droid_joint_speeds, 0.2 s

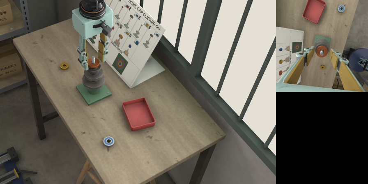R joints 18 42 91 0 47 -112, 833 -260 198, 0 0 -100, -100 -7 0, 63. Torso joints 161. Camera 309 -1225 1379, 39 49 -78, 84 -54 7

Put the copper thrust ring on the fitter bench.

[0.00, 0.00, 0.00, 0.00, -0.01, 0.00, 0.87, 0.000]
